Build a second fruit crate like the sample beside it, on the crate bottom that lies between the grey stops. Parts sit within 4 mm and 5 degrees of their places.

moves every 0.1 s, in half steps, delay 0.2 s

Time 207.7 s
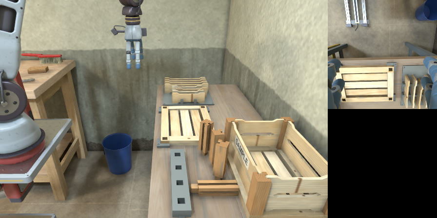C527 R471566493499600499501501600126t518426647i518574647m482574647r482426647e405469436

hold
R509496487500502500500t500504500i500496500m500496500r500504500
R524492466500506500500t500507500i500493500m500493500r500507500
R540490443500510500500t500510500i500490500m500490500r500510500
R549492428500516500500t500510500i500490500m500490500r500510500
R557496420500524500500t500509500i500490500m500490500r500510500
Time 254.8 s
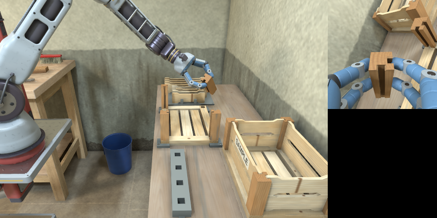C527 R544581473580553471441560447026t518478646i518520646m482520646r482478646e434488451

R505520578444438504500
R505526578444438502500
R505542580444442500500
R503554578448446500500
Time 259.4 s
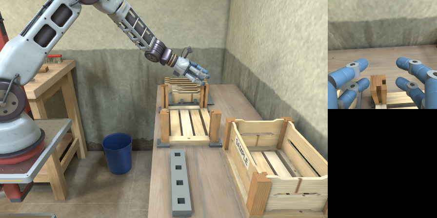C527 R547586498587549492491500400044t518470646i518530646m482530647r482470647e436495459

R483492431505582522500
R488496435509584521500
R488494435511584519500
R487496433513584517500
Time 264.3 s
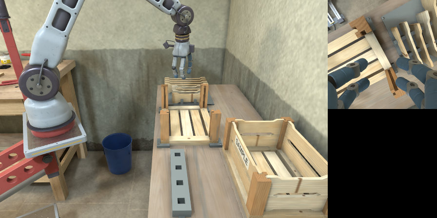C527 R521583508503599510541490590044t518470646i518530646m482530647r482470647e441478471

B518486574
B516486567
B513487560
B511488552
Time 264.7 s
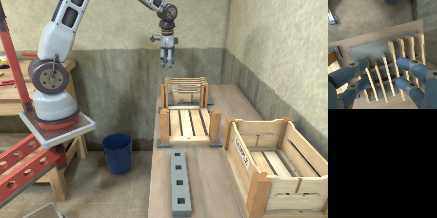C527 R502583553501599510518490598044t518470646i518530646m482530647r482470647e433478499

B508490543
B506492533
B504495522
B502498512
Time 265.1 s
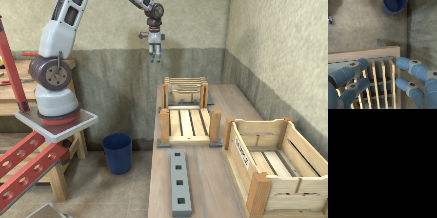C527 R488583573499599510505490599044t518470646i518530646m482530647r482470647e428478508

hold
hold
hold
hold
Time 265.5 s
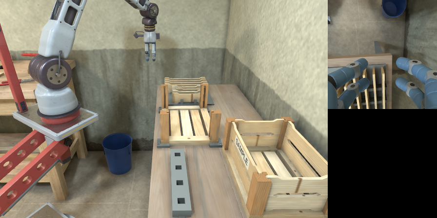C527 R483583579499599510501490599044t518470646i518530646m482530647r482470647e425478512

R504498496m500499500
R521494479t500503500i500496500m500496500r500504500
R541488455t500507500i500493500m500492500r500507500
R562492434t500510500i500490500m500490500r500510500
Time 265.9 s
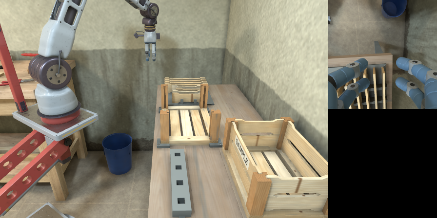C527 R484583577499599510501490599043t518470646i518529646m482529647r482471647e426477511

R573500421t500511500i500489500m500488500r500511500
R576510415t500504500i500495500m500494500r500505500
R576514415t500504500i500495500m500495500r500505500
R576518417i500498499m500497499r500503499
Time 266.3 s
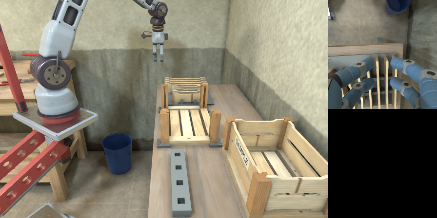C527 R496582564498599511501489599022t518481646i518519647m482518647r482481647e429477506

R576522417t500507498i500490497m500490496r500510497
R574528417498500498500t500502500i500498500m500499500r500502500
R575532419t500503499i500496499m500495499r500504499
R573542421t500507497i500490496m500489496r500510496
